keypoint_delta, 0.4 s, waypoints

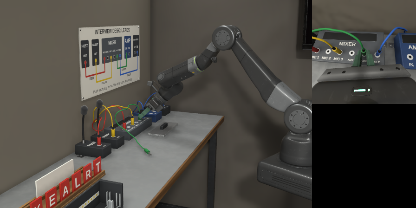R -69 476 1808, -69 71 16, 22 0 98, 14. Base. Camera 1342, 0 22 97, 100 0 0

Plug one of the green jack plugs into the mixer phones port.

R501499500496500483504500517 B500500500
